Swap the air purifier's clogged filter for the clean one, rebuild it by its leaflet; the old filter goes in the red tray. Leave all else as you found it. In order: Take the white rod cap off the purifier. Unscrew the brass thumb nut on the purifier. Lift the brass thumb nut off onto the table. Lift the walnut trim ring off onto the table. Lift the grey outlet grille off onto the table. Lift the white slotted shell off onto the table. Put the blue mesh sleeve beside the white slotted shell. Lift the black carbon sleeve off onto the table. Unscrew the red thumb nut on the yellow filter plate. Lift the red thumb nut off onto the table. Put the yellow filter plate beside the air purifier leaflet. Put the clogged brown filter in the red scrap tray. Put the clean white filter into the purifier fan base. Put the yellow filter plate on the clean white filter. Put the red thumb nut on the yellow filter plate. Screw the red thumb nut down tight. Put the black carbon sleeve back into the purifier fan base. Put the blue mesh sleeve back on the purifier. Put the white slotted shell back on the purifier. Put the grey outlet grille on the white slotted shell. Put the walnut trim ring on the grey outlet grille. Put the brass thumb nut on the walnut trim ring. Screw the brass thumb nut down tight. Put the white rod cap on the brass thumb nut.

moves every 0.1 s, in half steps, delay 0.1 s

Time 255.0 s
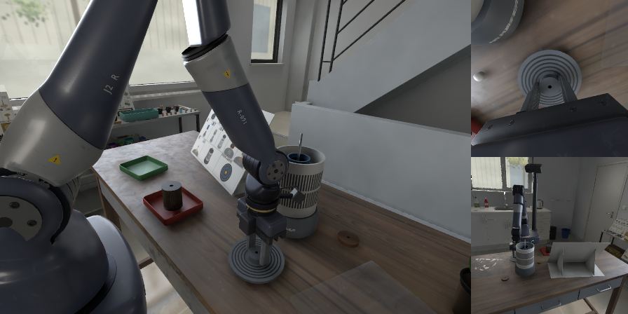C523 R510605350500600499556500417039e477470336

R499420498
R497404497
R499392496
R500392500
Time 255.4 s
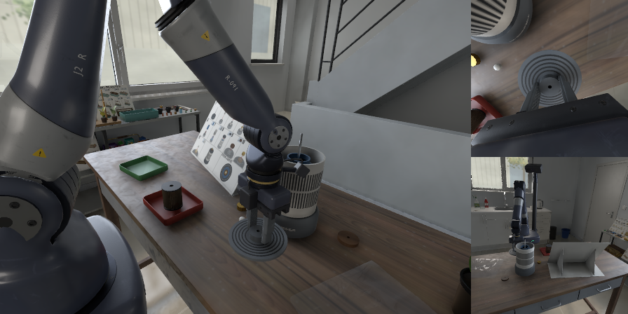C523 R510584350500600500556500417039e461459328

R505394509
R512396515
R518398521
R521402529
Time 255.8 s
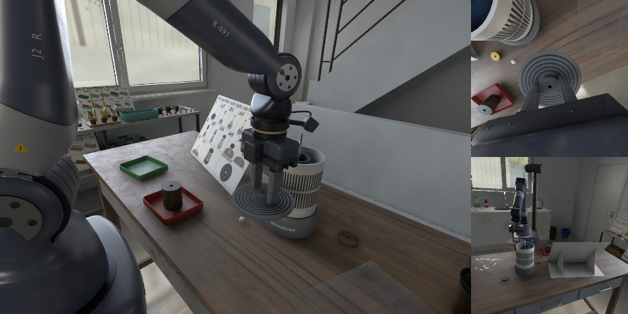C523 R512563352500600500556500417039e450455324

R526402538
R530408543
R539418552
R548430564
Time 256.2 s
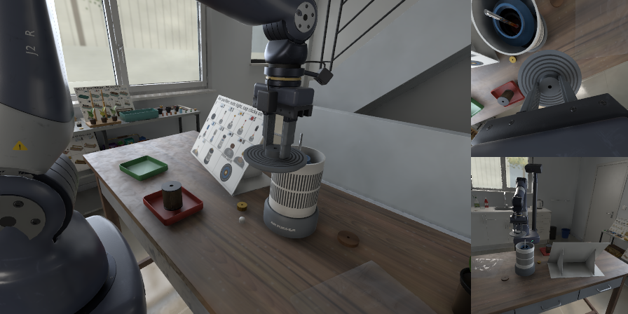C523 R518543361500600500556500417039e447454323

R554450574
R558468579
R560486579
R556500576
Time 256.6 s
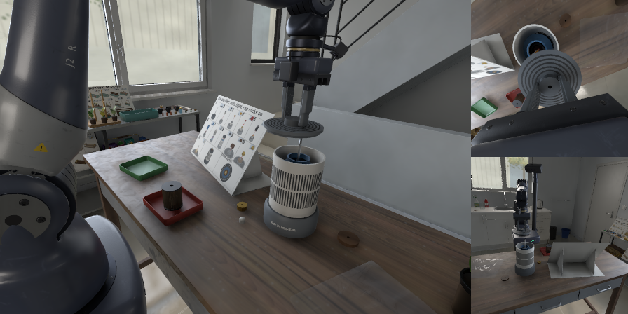C523 R529533377500600499556500417039e457458332

R538516553
R518524526
R507516508
hold
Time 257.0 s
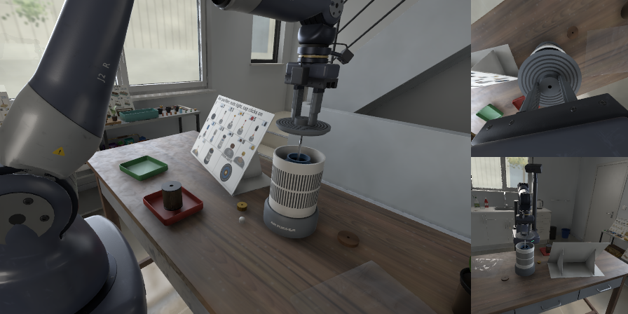C523 R537537387500600500556500417039e467465340

hold
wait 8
R497498497
hold
hold
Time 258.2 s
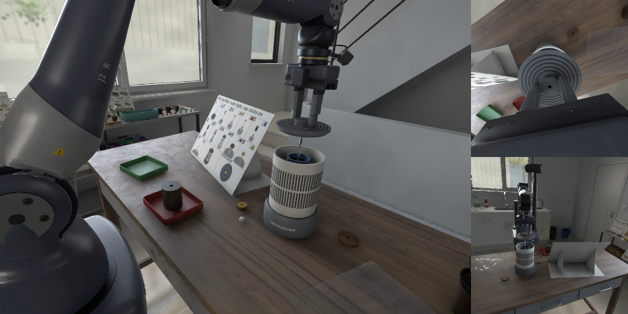C523 R537537387500600500556500417039e467465340

hold
R499506498
R502516499
R502518499
R499514498
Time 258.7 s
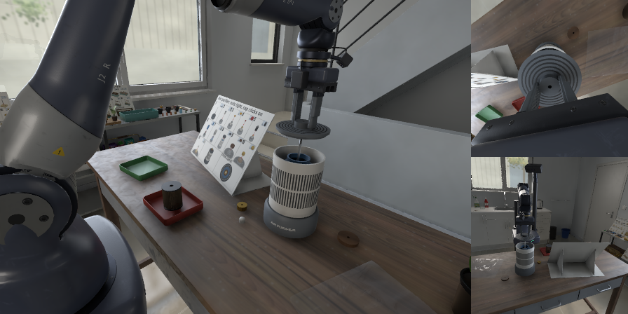C523 R537539387500600500556500417039e467465340

R497510499
R499508498
R499504498
hold
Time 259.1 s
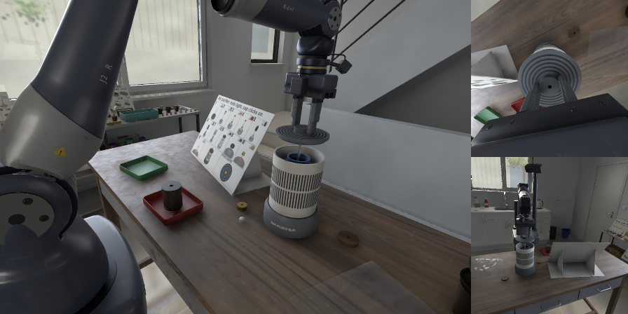C523 R537542387500600500556500417039e468466341

hold
R497512499
R499526498
R499534498
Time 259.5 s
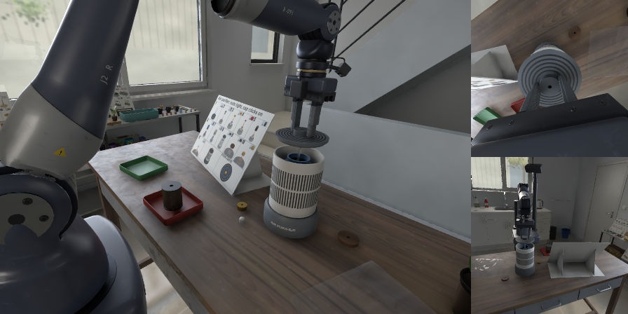C523 R537544387500600500556500417039e468466341

R499534496
R499532498
R499530498
R497522499
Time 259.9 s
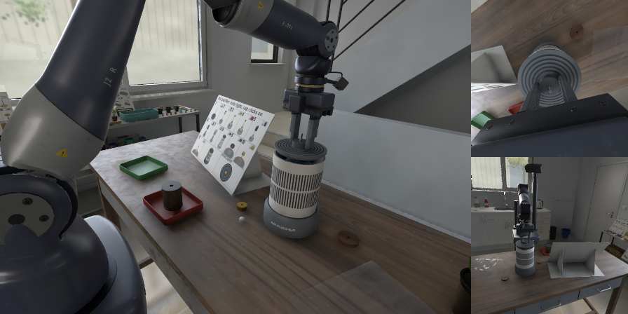C523 R537553387500600500556500417039e470467342

R497514499
R499506498
R499500498
hold
hold
